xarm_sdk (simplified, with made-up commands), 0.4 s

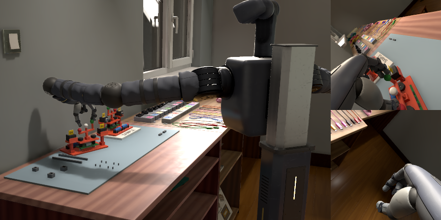R 573 -499 211, -4 -8 -100, 81 -59 1, 13, tips 15 27 124, 15 66 126, 7 44 74, -10 40 66, -22 39 60. L 507 562 142, 10 -23 -97, -39 89 -25, 54, tips 15 -12 124, 23 -81 125, 6 -81 126, -10 -41 66, -21 -39 59. Base. Camera -1165 889 551, 90 -38 -21, -38 -92 2
right.set_servo_cartesian([572.6, -499.2, 210.6, 179.3, 5.1, 54.0])
right.set_gripper_position(111)
right.move_thumb(14.8, 27.4, 124.5)
right.move_index(15.1, 66.2, 125.8)
right.move_middle(6.6, 43.6, 73.9)
right.move_ring(-10.1, 40.3, 65.8)
right.move_little(-21.5, 38.7, 59.8)
left.set_servo_cartesian([507.0, 562.0, 141.6, -165.8, -0.2, -156.1])
left.set_gripper_position(478)
left.move_thumb(15.5, -11.6, 124.2)
left.move_index(23.5, -80.6, 125.4)
left.move_middle(6.3, -80.6, 125.5)
left.move_ring(-9.7, -40.6, 65.9)
left.move_little(-21.0, -39.4, 59.4)
base.move(0.0, 0.0, 0.0)

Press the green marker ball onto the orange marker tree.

right.set_servo_cartesian([572.4, -498.8, 211.1, 179.3, 5.1, 54.0])
right.set_gripper_position(106)
right.move_thumb(14.7, 27.2, 124.4)
right.move_index(15.1, 66.4, 125.8)
right.move_middle(6.5, 43.5, 73.8)
right.move_ring(-10.2, 40.3, 65.8)
right.move_little(-21.3, 38.6, 59.8)
left.set_servo_cartesian([504.4, 568.5, 147.5, -160.9, -0.2, -156.1])
left.set_gripper_position(456)
left.move_thumb(14.5, -11.7, 124.2)
left.move_index(23.0, -80.8, 125.4)
left.move_middle(6.8, -77.1, 125.2)
left.move_ring(-9.8, -40.6, 66.1)
left.move_little(-21.1, -39.5, 59.2)
